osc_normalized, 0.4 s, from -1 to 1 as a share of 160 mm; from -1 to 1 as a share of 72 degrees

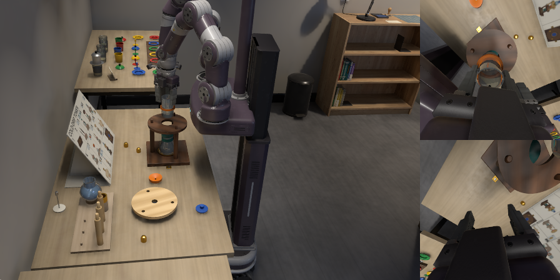R 284 -215 240, 1 0 -100, 45 89 0, 78. L 253 -48 303, 0 1 -100, 76 -65 0, 55. Base. Camera 162 1593 1103, -6 -85 -52, -100 3 6

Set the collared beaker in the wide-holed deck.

[0.002, 0.002, 0.000, 0.000, 0.000, 0.000, -0.66, 0.003, 0.000, 0.001, 0.000, 0.000, 0.000, -0.10, 0.080, 0.224, -0.142]
